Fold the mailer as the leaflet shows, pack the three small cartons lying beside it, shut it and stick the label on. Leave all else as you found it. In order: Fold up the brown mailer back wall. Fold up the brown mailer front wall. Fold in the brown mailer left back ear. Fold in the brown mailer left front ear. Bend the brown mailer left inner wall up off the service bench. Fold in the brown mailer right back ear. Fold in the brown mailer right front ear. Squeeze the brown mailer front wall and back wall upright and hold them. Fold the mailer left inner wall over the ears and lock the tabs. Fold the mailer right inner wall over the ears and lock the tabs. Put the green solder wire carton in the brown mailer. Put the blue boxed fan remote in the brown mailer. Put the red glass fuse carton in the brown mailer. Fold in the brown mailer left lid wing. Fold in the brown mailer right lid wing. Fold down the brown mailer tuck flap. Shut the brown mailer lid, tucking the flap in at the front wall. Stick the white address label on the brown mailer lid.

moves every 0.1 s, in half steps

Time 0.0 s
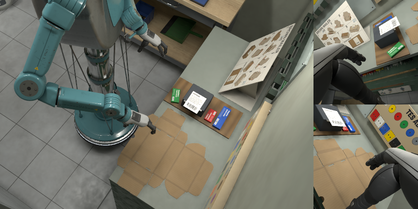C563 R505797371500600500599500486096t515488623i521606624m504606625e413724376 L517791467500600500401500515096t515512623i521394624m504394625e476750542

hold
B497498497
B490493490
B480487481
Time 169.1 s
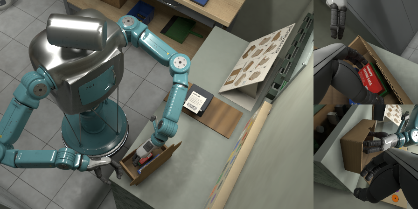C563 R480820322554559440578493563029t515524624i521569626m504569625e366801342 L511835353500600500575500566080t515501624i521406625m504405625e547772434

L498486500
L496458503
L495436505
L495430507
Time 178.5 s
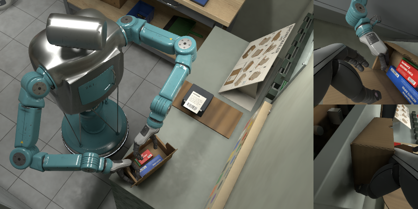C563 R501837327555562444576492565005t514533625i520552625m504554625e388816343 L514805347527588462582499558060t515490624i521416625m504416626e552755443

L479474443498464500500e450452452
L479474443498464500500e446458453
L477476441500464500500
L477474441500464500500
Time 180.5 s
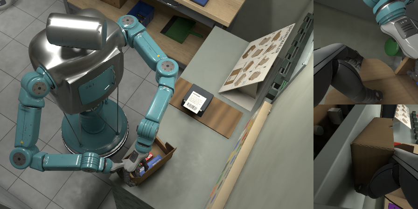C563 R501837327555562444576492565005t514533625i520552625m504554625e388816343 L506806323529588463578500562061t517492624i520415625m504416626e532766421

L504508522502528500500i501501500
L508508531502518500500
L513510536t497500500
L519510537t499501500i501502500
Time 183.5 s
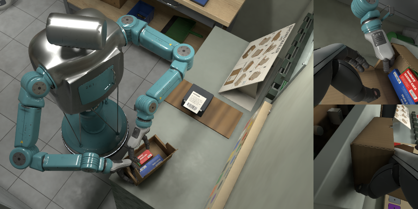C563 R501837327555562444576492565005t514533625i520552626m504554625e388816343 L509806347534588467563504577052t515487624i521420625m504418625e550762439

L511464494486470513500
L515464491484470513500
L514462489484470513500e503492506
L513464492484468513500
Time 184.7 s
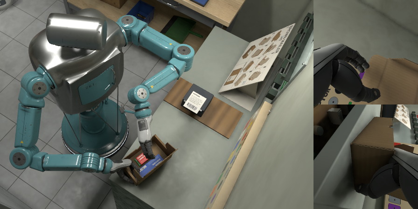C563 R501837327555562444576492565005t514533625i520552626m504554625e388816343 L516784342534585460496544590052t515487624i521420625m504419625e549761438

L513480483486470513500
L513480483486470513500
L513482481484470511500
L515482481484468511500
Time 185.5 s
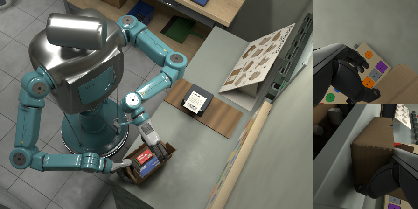C563 R501837327555562444576492565005t514533625i520552626m504554625e388816343 L523777334537582457451557566052t515487624i521420625m504420625e541763428

L518508476491482506500e483500485
L506504489496494503500e495498497
hold
hold
hold
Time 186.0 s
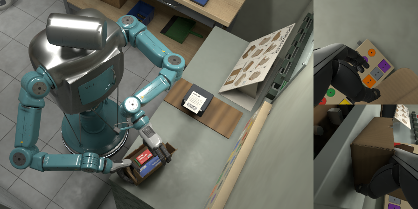C563 R501837327555562444575492565005t514533625i520552626m504554625e388816343 L525778333538582456446558561052t515487624i521420625m504420625e538763426

L503528493t501495500i500505500m500505500
L505550493502502500500
L505552493
L504536497500502500500t500496500i500504500m500505500
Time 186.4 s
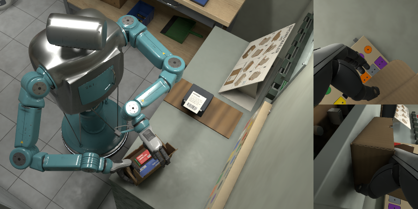C563 R501837327555562444576492565005t514533625i520552626m504554625e388816343 L525785332537582457447557562043t515482624i521424625m504424625e539767426

L502520498t500496500i500504500m500505500
Li500504500
L501504496t500496500i500504500m500505500
Lt500496500i500504500m500504500
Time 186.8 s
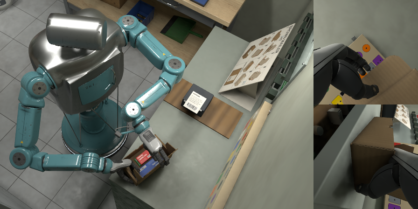C563 R501837327555562444575492565005t514533625i520552626m504554625e388816343 L525787332537582456447557562035t515479624i521429625m504429625e539769426

Lt500496500i500504500m500504500
Lt500496500i500504500m500505500
Lt500496500i500504500
Lt500496500i500504500m500504500
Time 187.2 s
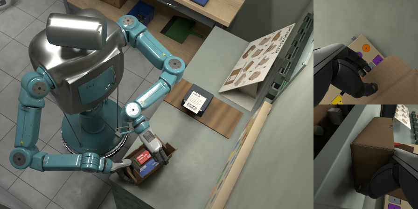C563 R501837327555562444575492565005t514533625i520552626m504554625e388816343 L525787332537582456447557562025t516474624i521434625m504435625e539769426

Lt500496500i500504500m500505500
Lt500496500i500504500
Lt500496500i500504500m500505500
Lt499496500i500504500m500505500
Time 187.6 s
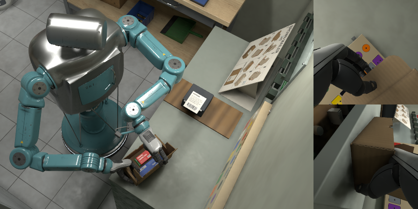C563 R501837327555562444575492565005t514533625i520552626m504554625e388816343 L525787332537582456447557562016t516470624i521438625m504440625e539769426

Lt499496500i500504500m500505500
Lt500496500i500504500m500505500
Lt500495500i500504500m500505500
Lt500495500i500505500m500505500
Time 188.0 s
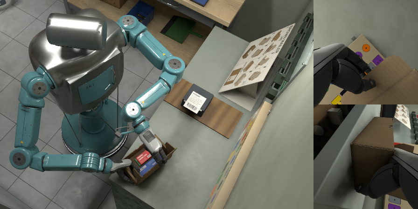C563 R501837327555562444575492565005t514533625i520552626m504554625e388816343 L525787332537582456447557562007t515466625i521443625m504445626e539769426

Lt500501500i500505500m500500499
Lt501494498i500503499m500503498
Lt502482493i499510495m501506496
Lt503471488i499516492m501510496
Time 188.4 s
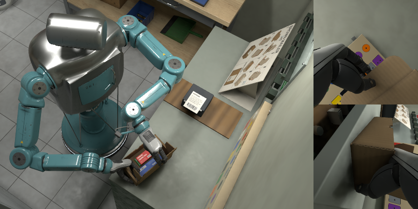C563 R501837327555562444575492565005t514533625i520552626m504554625e388816343 L525787332537582456447557563003t515464624i521445625m504446625e539769426

L500502498498500498500t504469486i499517491m501511495
L495502505493500493500i499516492
L490504512486500488500t503472487
L486506515481500485500
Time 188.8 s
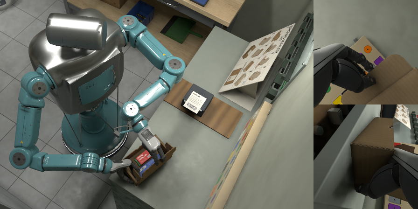C563 R501837327555562444576492565005t514533625i520552626m504554625e387816343 L524787334540578452449562559000t518462624i528448624m505448625e540770427

L484510515481500483500
L481516518480500479500e500512500
L478526522478500478500e498516498
L477536520478502480500
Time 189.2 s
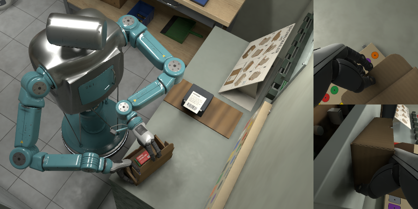C563 R501837327555562444576492565005t514533625i520552626m504554625e388816343 L521788338550564442458577548000t518461623i528448624m505447625e540773427

L481544516481502483500i491517492m500511494
L486550511485502486500t502476488i491519490m500512493
L491554506492500489500t502479490i491521489m501514492
L498544498497500494500t503482491m502517491
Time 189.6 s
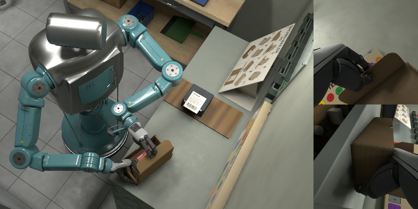C563 R501837327555562444576492565005t514533625i520552626m504554625e388816343 L517793341556550434467587538000t515455621i523444625m504444626e539779427

L503528495
Li498521490m499516491
Lt506478490i499518492m504515492
hold
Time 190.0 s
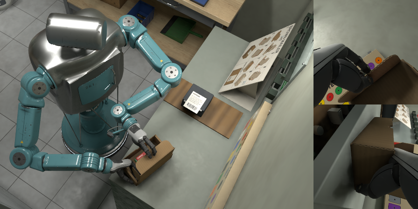C563 R501837327555562444576492565005t514533625i520552626m504554625e388816343 L517795341556549433468587537000t514459622i520447624m501446625e539780427

L506514497t505481492i499514494m504513493
L504516499t502492498i502506498m502505498
L498520500t501500500i503500500m500499500
L498524500t500501500i502499500
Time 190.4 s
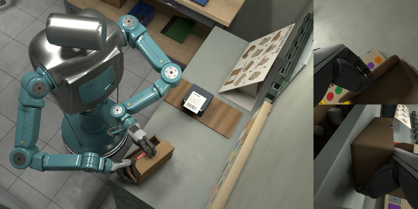C563 R501837327555562444576492565005t514533625i520552626m504554625e388816343 L516796342556549433468587537000t513460623i520446625m501445626e539780426

L498526500t500501499i501498499m499499499
L500526500t500502499i500499499m499499499e495504497
L502526498t501505500i500496500m500496499
L503526495t501513501i500489500m501489499
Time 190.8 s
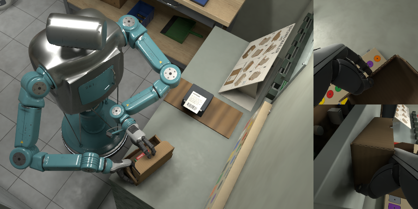C563 R501837327555562444576492565005t514533625i520552626m504554625e388816343 L515799342556549433468587537008t513463622i521441625m499439626e538781426

L505530495t501518501i501481500m504486498
L508534490t501520501i501475498m504482497
L512538486i500479498m504483497
L514542479i500485499m505488498
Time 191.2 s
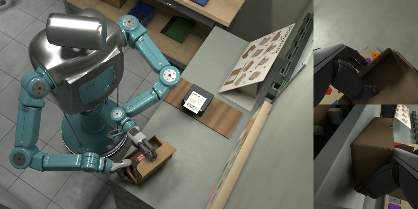C563 R501837327555562444576492565005t514533625i520552626m504554625e388816343 L517805341557549434468587537052t515483624i521415624m503416624e537785426

L518542474m505496499
L523538469i500499500m504503500
L523536469i500504501m502506501e493508497
L516528479i500507501m502508501
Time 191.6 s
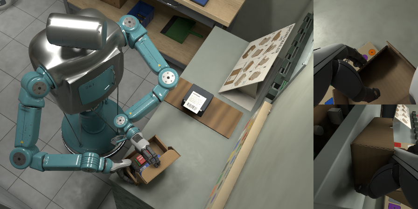C563 R501837327555562444576492565005t514533625i520552626m504554625e388816343 L521811337557549434468587537063t515486624i521407623m507408623e536788426

L504518491i500509502m501511502
L484494513i499510501m499514501
L467474529505500503500i499510501m498515501
L472476524505500503500i500508501m499514500
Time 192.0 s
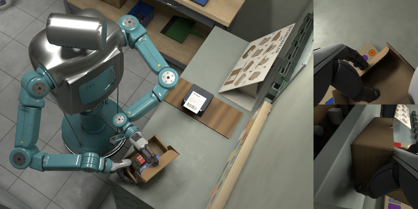C563 R501837327555562444576492565005t514533625i520552626m504554625e388816343 L518809339556549434468587537054t515486624i521417625m507417625e536787426

L489492508i500503501m499511500
Li500501500
hold
hold
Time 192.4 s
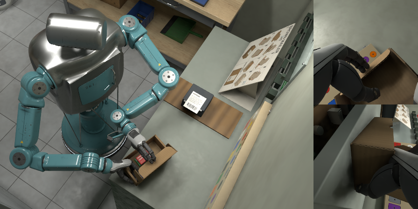C563 R501837327555562444576492565005t514533625i520552626m504554625e388816343 L516807340556550434467587538049t515486624i521421625m506422626e536786426

Lm499505499
R499526496t501508498i500495498m500498499 L498492502505500503500
R499520496t500501500i500499500m500499500 L490462512510500508500m498504498e508468501
R499512496t500499500i500501500m500501500 L488436512517500513500e512452500
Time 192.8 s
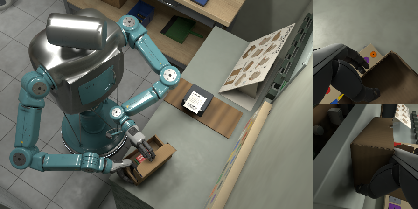C563 R501837327555562444576492565006t514532625i521553626m504554625e388816343 L515802342554555436464584542047t515486624i521421625m505426625e537783426

R499506496t500498500i500502500m500502500 L493420505519500517500m498500499e510446500
R498498498t500498500m500503500 L505420493522498518500m500496501e508448501
R493486503t500498500i500503500m500503500 L515424483524498520500m500495501
R486470513t500494499i500511499m500508500 L522438474526500522500
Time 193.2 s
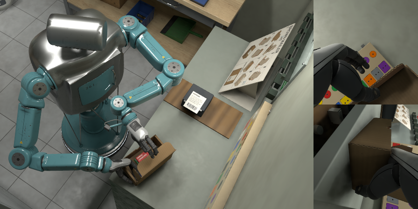C563 R500835327555560442575493565012t514530625i521556626m504558625e387816343 L516786341546571447453570554049t515486624i521421625m504422625e539773426

R480450524t501490499i500519500m500513500 L526456467526500522500
R475440529i500516499m500514500 L533478457524500520500m500499500
R471438528t501495500i500509500 L539496446522500518500
R471448520506504499500 L534506451515502516500e486490488
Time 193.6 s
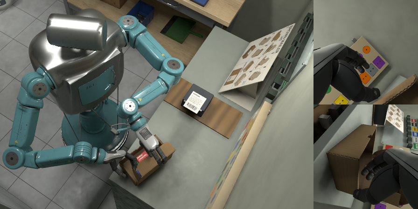C563 R495823333556559442575493565036t515521624i521572625m504572625e382812342 L522783332534585461444552565050t515486624i521421625m504421625e537768425

R477468506518512499500 L519506472507502507500
R483484497528520499500
R486490492532524498500
R486490492532524498500
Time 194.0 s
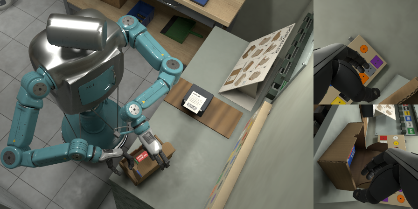C563 R491819332549569447584480551036t515521624i521572625m504573625e380812342 L524783330532587462444550566050t515486624i521421625m504421625e536767424

R484490491532522498500
R484490491532522498500
R484490491532524498500
R486490492532524498500
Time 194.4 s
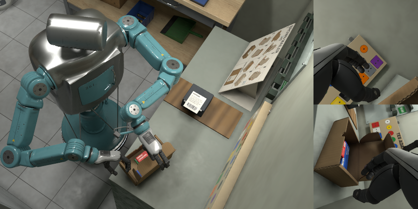C563 R487817331542580457590469530036t515521624i521572625m504573625e380813343 L524783330533586462444550566050t515486624i521421625m504421625e536767424

R486492492532522498500
R488492492532522498500
R494494491533524500500
R499496492532524498500
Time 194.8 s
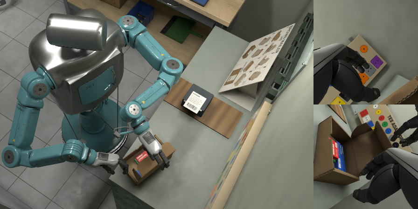C563 R485816330536589471593464507036t515521624i521572625m504573625e381814343 L524783330533586462444550566050t515486624i521421625m504421625e536767424

R503500493532524498500
R505502495532522498500e523518506
R505500495530522498500
R505500493530522498500
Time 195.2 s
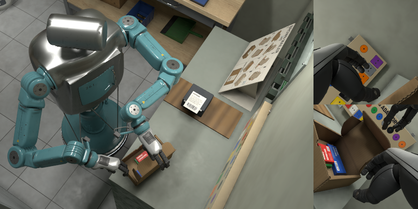C563 R486816329534593486592464483036t515521624i521572625m504573625e385817344 L524783330533586462444550566050t515486624i521421625m504421625e536767424

R505500493532524498500
R505502495532524498500
R505502493532524498500
R505500493532522498500
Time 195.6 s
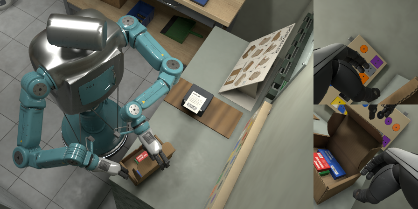C563 R487816328534594503586470460036t515521624i521572625m504573625e389819345 L524783330533586462444550566050t515486624i521421625m504421625e536767424

R505500495532522498500
R506504497530522498500
R508506499530524498500
R510508500532524498500
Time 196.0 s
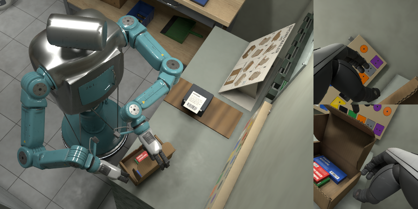C563 R488817328537591519578481440036t515521624i521572625m504573625e393820346 L524783330533586462444550566050t515486624i521421625m504421625e536767424

R513510502533524500500
R513512504533522500500
R513512504532522498500
R513512504532522498500
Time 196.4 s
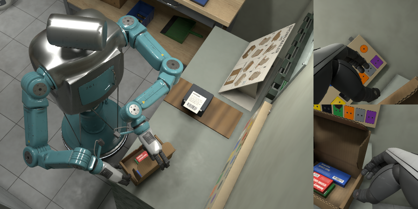C563 R491819330542584533567496425036t515521624i521572625m504573625e397823348 L524783330533586462444550566050t515486624i521421625m504421625e536767424

R513512506530524498500
R511512504524520500500
R504506501514510499500
R500502500
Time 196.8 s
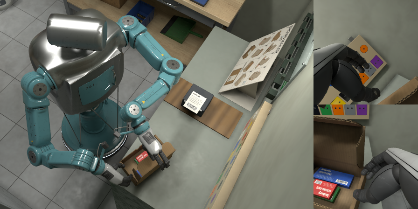C563 R493821331546579541558508419036t515521624i521572625m504573625e401825350 L524783330533586462444550566050t515486624i521421625m504421625e536767424

R500500500
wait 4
L498498502
hold
hold
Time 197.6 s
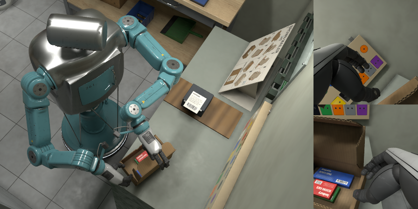C563 R493821331546579541558508419036t515521624i521572625m504573625e401825350 L523783330533586462444550566050t515486624i521421625m504421625e536767424

hold
R502516502
R507532505500502500500
R505536503
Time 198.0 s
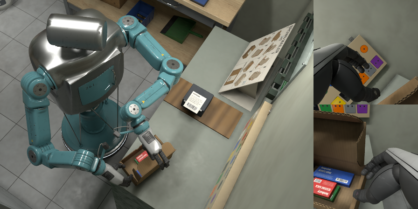C563 R494824331546579540558508419036t515521624i521572625m504573625e400826351 L523783330533586462444550566050t515486624i521421625m504421625e536767424

R502530502
R500532500500500502500i500501500
Rt497501500
Ri499502501
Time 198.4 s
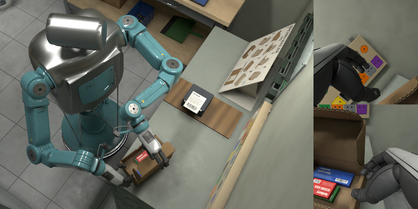C563 R494824331549578540558506419036t519520624i522571625m504573625e399827352 L523783331533586462444550566050t515486624i521421625m504421625e536767424

Rt494502500
Ri498503501
Rt493502499 L496512503503500504500
Rt492502499 L488528510507500507500
Rt491503499i497504501 L486542513510500508500
